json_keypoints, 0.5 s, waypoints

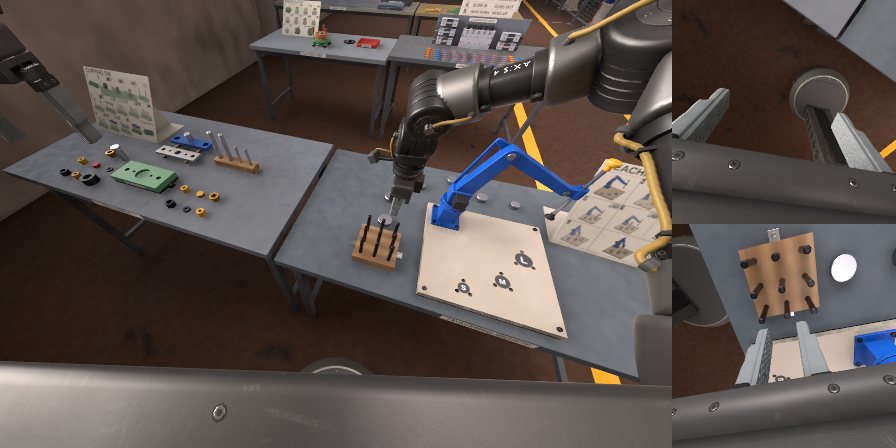R 545 -148 210, 0 0 -100, 96 -27 0, 28. L 420 435 492, 0 0 -100, 0 -100 0, 110. Base. Head 2 52. Camera 125 3 672, 61 2 -79, 3 -100 0
{"right": {"points": [544.8, -148.3, 329.9, 521.9, -141.6, 210.0, 567.7, -154.4, 209.9]}, "left": {"points": [419.6, 435.5, 611.6, 419.6, 370.4, 491.6, 419.6, 500.4, 491.6]}, "base": [0.0, 0.0, 0.000], "head": [0.031, 0.916]}

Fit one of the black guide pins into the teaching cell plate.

{"right": {"points": [583.8, -189.1, 220.6, 568.3, -170.6, 100.6, 599.6, -206.5, 100.5]}, "left": {"points": [419.7, 435.3, 611.5, 419.7, 370.3, 491.5, 419.7, 500.3, 491.5]}}
